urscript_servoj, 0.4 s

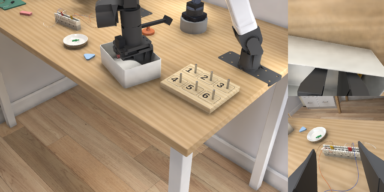R joints -63 -3 147 52 19 77, 291 -366 123, 80 51 -32, 53 -85 -4, 75. L joints 34 25 98 59 90 24, 312 104 20, -3 1 -100, 18 98 1, 18. Camera 893 807 580, -50 -62 -60, -77 63 -1
servoj([-1.0909, -0.0589, 2.5639, 0.9008, 0.3355, 1.3381]) # right
rq_move(0) # right
servoj([0.6009, 0.4280, 1.7167, 1.0323, 1.5625, 0.4169]) # left
rq_move(194) # left

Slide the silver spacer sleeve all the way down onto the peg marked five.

servoj([0.5714, 0.3921, 1.5554, 1.1974, 1.5644, 0.3789]) # left
rq_move(207) # left
